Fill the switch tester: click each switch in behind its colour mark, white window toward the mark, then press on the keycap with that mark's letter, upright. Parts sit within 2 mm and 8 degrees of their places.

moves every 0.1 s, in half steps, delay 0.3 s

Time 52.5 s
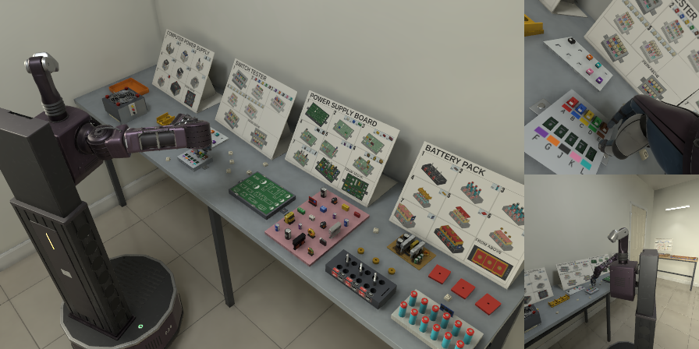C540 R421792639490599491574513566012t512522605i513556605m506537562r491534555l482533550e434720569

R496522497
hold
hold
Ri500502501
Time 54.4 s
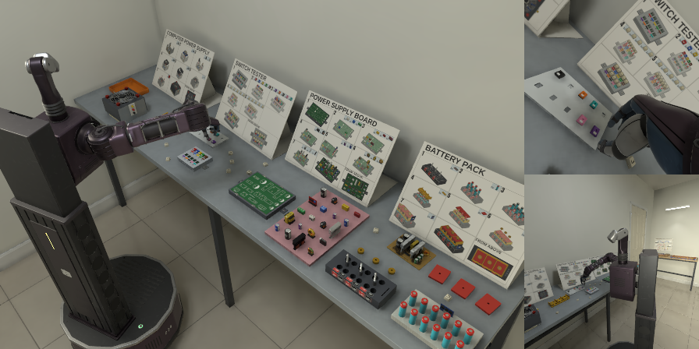C540 R428789669499600499572501569013t513522605i513558605m506537562r491534555l482533550e430718593

hold
hold
R498504500
R498510500500502500500
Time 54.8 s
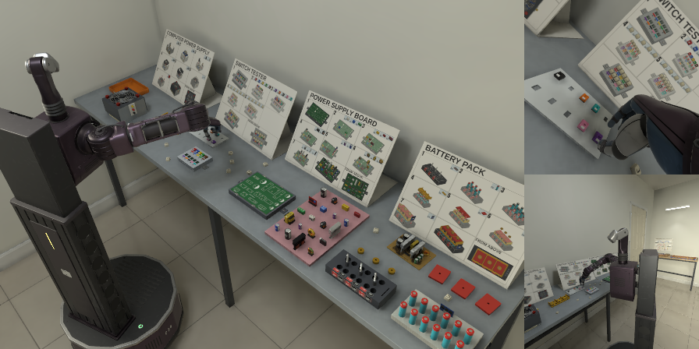C540 R429791671500600500572500569013t513522605i513558605m506537562r491534555l482533550e429719595

R498520500
R498526500
R498524500
R498520498
R498512500502500498500
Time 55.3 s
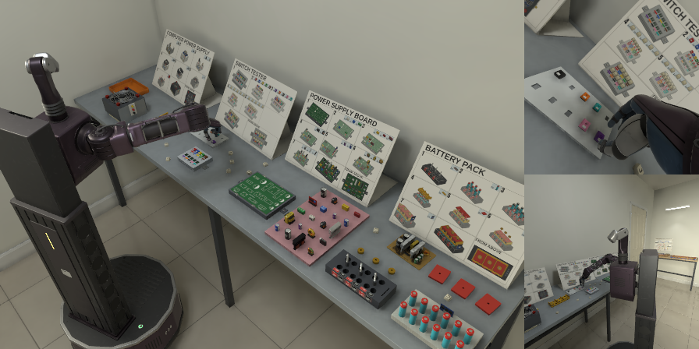C540 R429793671500600500573500569013t513522605i513558605m506537562r491534555l482533550e429720595

R498506500
R496502499
hold
hold
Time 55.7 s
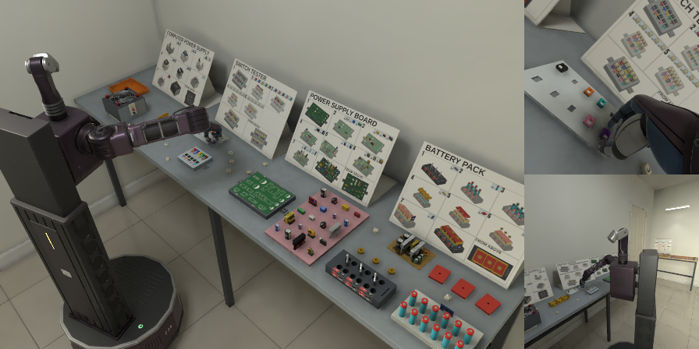C540 R429798671500600500573500568013t513522605i513558605m506537562r491534555l482533550e429723596

Rt500505500i500495500
hold
Ri500494500
Rt500505500i501494500
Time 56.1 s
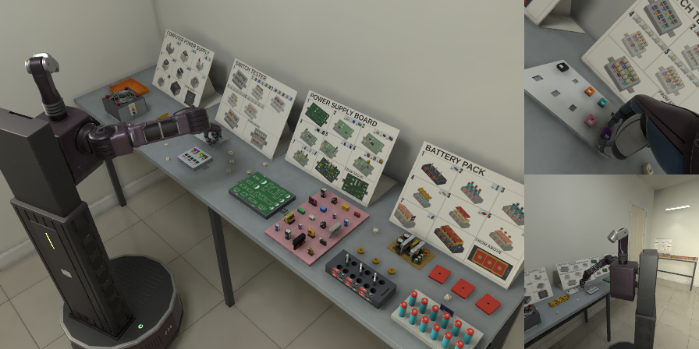C540 R429798671500600500573499569013t513522605i513558605m506537562r491534555l482533550e429723596

Rt500505500i501494500
Rt500501499i501497499
R498498500t500503498i500496498m499500499r500500499l500500499
R496488497m500500498r500500498l500500498
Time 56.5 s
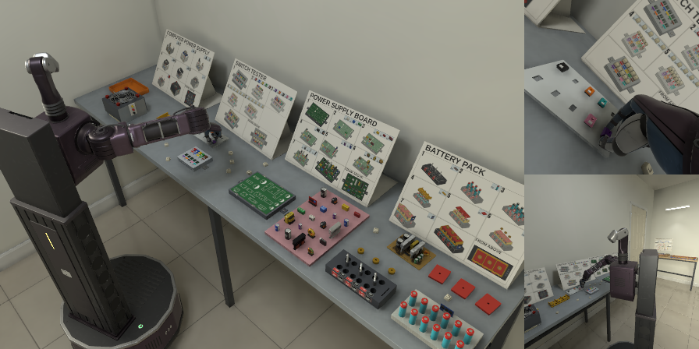C540 R429798671500600500573499569005t513527605i513552606m506537562r491534555l482533550e429723596

R493472495t500504499i500497499
R478454483t500503500m500499498
R462446466e508466473
R437458447
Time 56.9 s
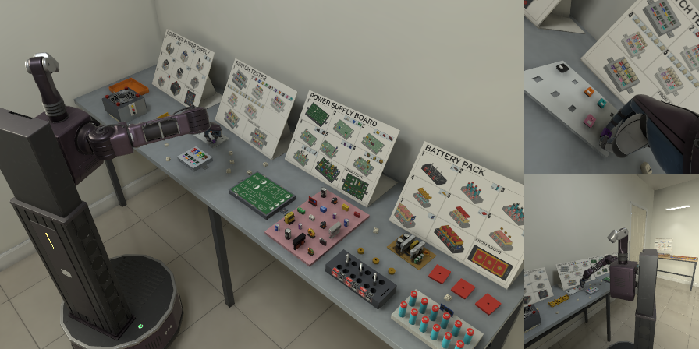C540 R429797670500600500573499569005t513526604i513551605m505537561r491534554l482533549e429723596

R421476432
R412492425
R412498425e504500486
R426506437
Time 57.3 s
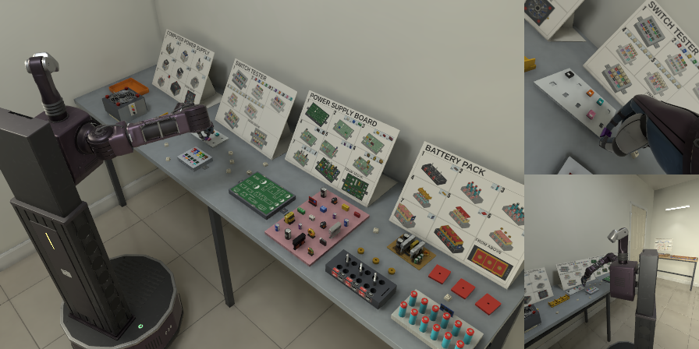C540 R418788661501600501573499569005t513526605i513551605m505536559r492534553l482533548e431718589

R444514454
R467522473
R485522490
R494516497498500502500
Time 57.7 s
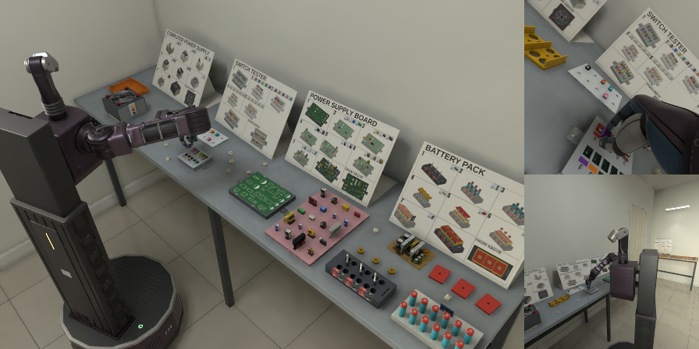C540 R405788650501600501573499569005t513526605i513551605m505536559r492534553l482533548e431718588

hold
hold
hold
R498502500500502500500
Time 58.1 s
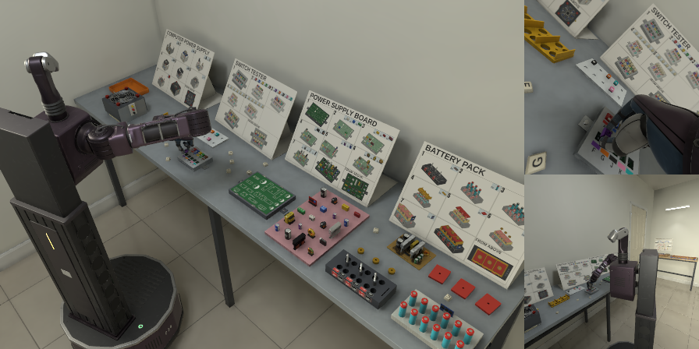C540 R402792648500600500573500568005t513526605i513551605m505536559r492534553l482533548e431721589

R498504500t501504499i500498500r500500499l501501499
R498510502500504498500
R498514502
R496514501500502500500
R498512500
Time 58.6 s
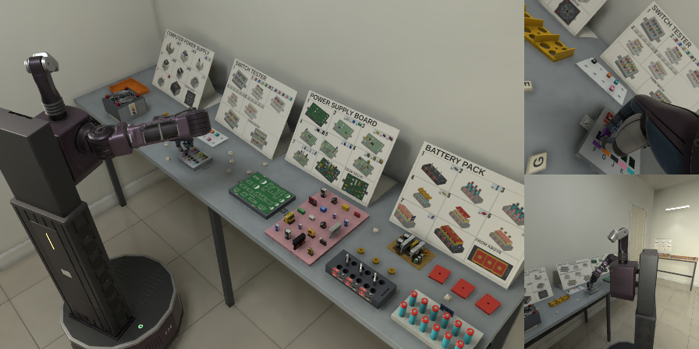C540 R402793648500600500574500568005t513526605i513551606m505536559r492534553l482533548e431721589

hold
R498504500t500502499
R498502500t500501500i500499500
Rt500499500i500501500
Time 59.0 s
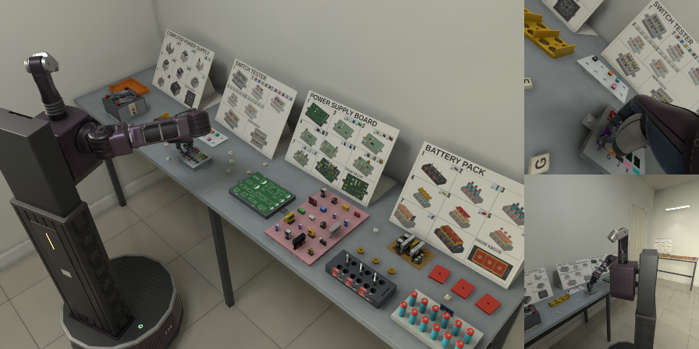C540 R402795648500600500574500567004t513527605i513551606m505536559r492534552l482534547e431723590

Rt500497500i499504500
Rt500496500i499505500
hold
Rt500499500i499505500
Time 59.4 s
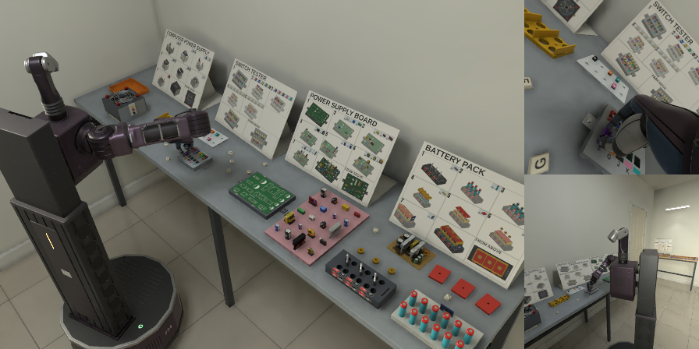C540 R402795648500600500574500567006t513525605i513551606m505536559r492534552l482534547e431723590

Ri499505500
Ri499506500
hold
R498498500i500504501
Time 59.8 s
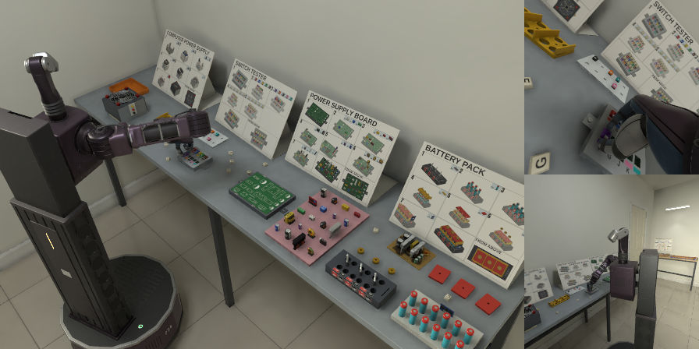C540 R402795648500600500574500567010t513523605i513554605m505536559r492534552l482534547e431723590

R498494500t501500500
R498488500
R498480500t500499500i500499500m500500501r500500501l500500501
R496476497498500502500t499500500i500497499m500500502r500500502
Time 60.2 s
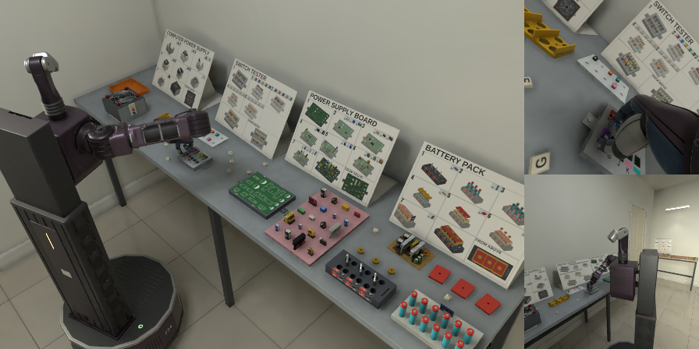C540 R402795648500600500574500567013t513523605i512560606m505536559r492534552l482534547e431723590

R491480493493500507500i500497499e500468498
R487488490488500512500m500500502r500500502l500500501e498466502
R485494490488500512500i500499500e498474502
R487496490490500511500i500499500e501484496
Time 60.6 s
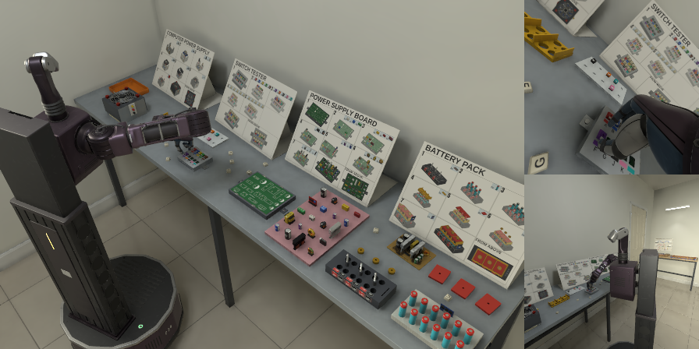C540 R402791647498600498575503567012t513523605i513558605m505536561r492534554l482534548e431720589

Rm500501501l500500501e501494496
R496500497497500504500
Rl500499501
hold
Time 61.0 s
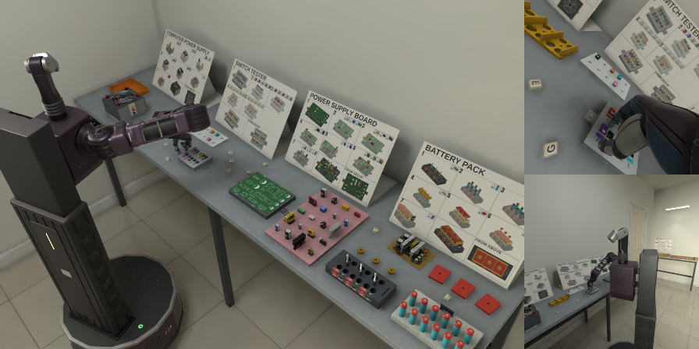C540 R399790645491599493574512566011t513523605i513557605m505536562r492534555l482534549e431717590

hold
R498502500
R496504499
R496510499
R498516500
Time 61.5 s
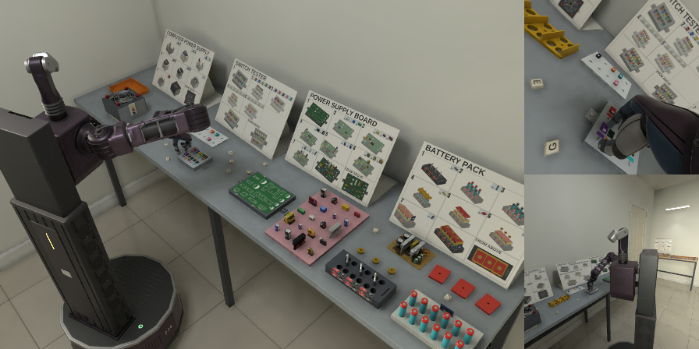C540 R399791645490599492574513566012t513523605i513557605m505537563r492534555l482533550e431716589

R498518500
R498520498
R498522498498500500500
R498522498
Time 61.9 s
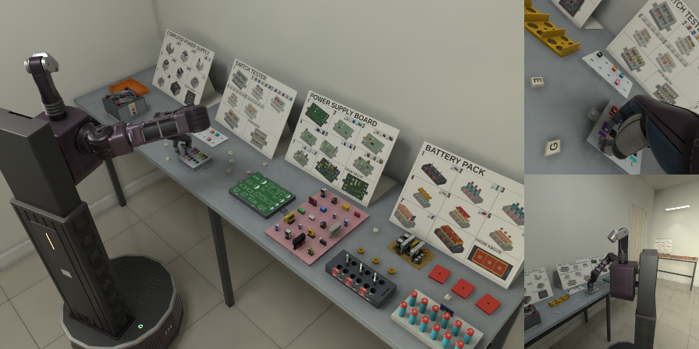C540 R399792645491599492574512566011t513523605i513555605m505537563r492534555l482533550e431718590

Ri500503502
R495520495i500504502
Ri500506503
Ri499506503
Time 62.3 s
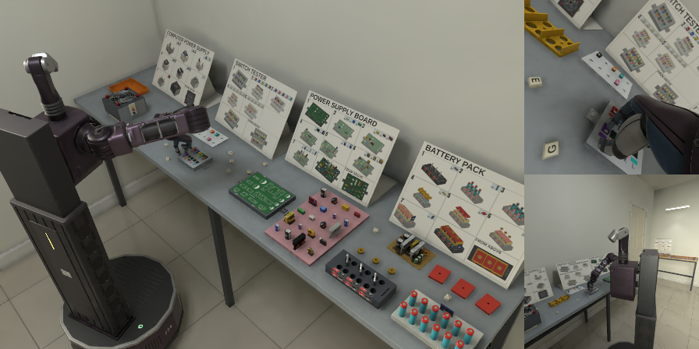C540 R400793646492599493574510566009t513523605i513552604m505537563r492534555l482533550e430718590

Ri499507503
R496514497t500499500i500509502
R500502502i500510501
R510488518i500510501
R522474542500500500500t500499500i499510501e495478509
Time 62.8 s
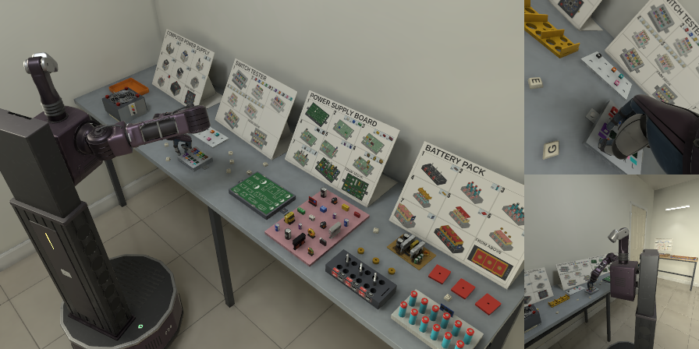C540 R399793646492599493574510566010t513523605i513553605m505537563r492534555l482533550e430718590

R537470570503498496500i500501500e491474523
R548480592505498495500i500496499e487484537
R558492607507498493500i500495499e481496550
R561498610507498493500i500496499
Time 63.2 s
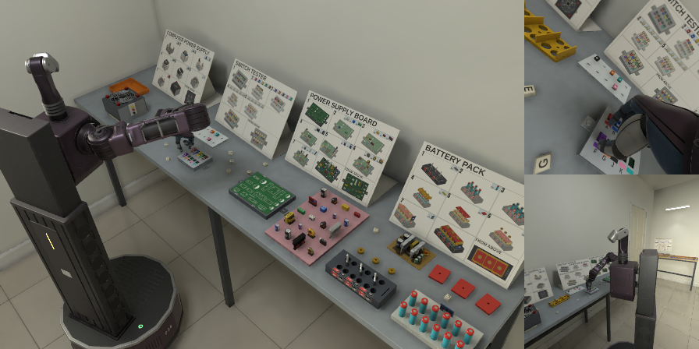C540 R402790650491599492574511566016t513522605i512563606m505537563r492534555l482533550e430717591

R563498610507498493500
R562498608507498493500
R553500596507498493500e470512556
R542504577507500493500
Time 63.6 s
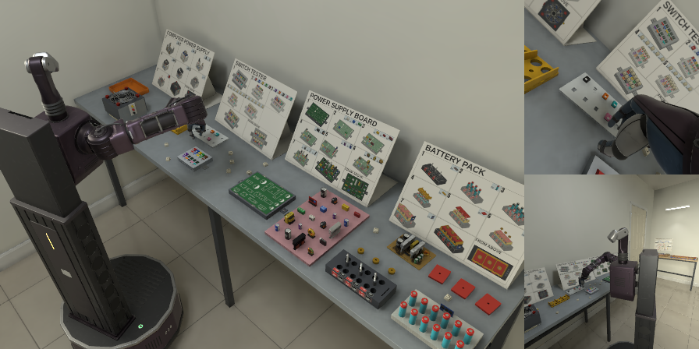C540 R416788674496600496573506568013t513521605i513558605m505537563r492534555l482533550e426715602

R527508550
R515516524505500497500
R505516509
hold
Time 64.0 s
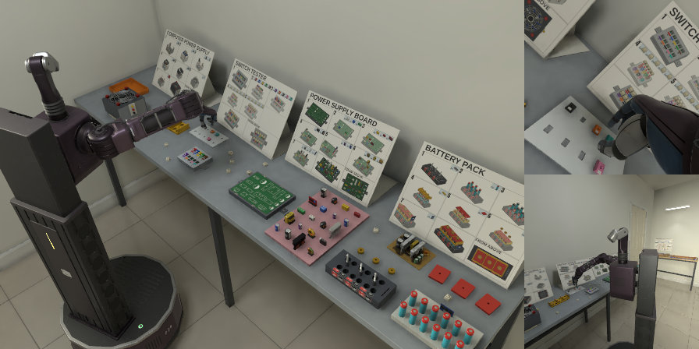C540 R424789689499600499573501568013t513521605i513557605m505537563r492534555l482533550e421717611

hold
R496500499
hold
hold
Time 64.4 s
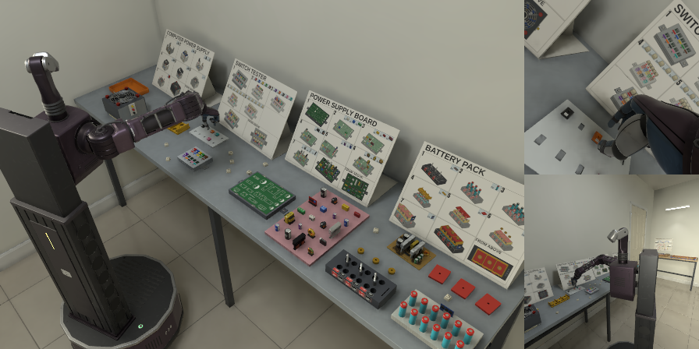C540 R426791691500600500573500568013t513521605i513557605m505537563r492534555l482533550e420720613

hold
R498504500
R498510500
R498518500
R498524500
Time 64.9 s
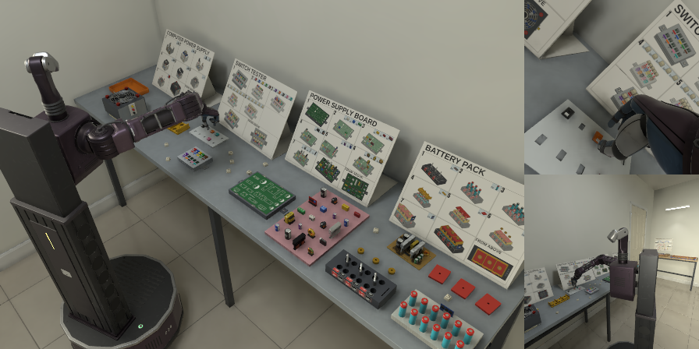C540 R426792691500600500573500568013t513521605i513557605m505537563r492534555l482533550e420720613

R498524500
R498520500
R498512500
R498508498t500505500i500496500
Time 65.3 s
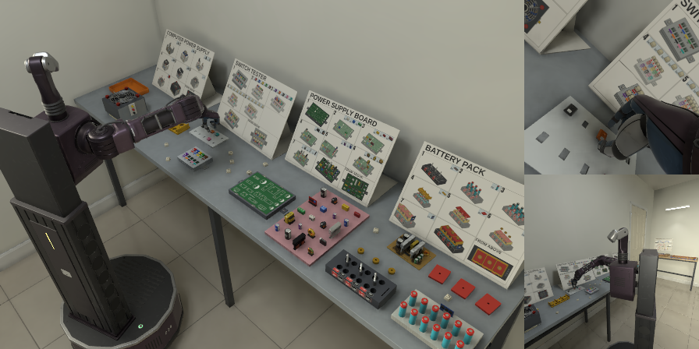C540 R426796691500600500573500568013t513521605i513557605m505537563r492534555l482533550e419722614

hold
Rt500505500i500496500
Rt500505500i500496500
Rt500505500i500496500
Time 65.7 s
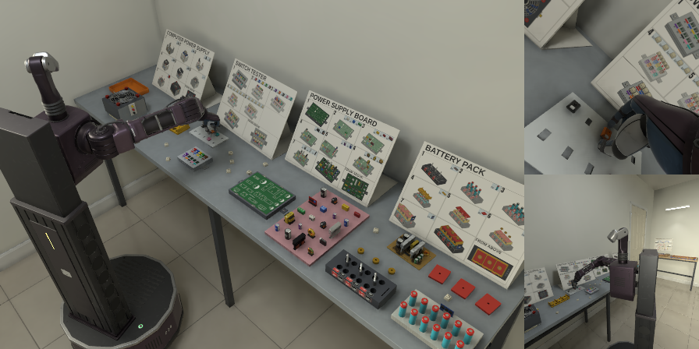C540 R426798691500600500573500568010t513523605i513556605m505537563r492534555l482533550e419724614

Rt500503500i501495500
Rt500503499i500497499m500500499l501500499
Rm500500498r500500498
R498496500m500500497l500501498
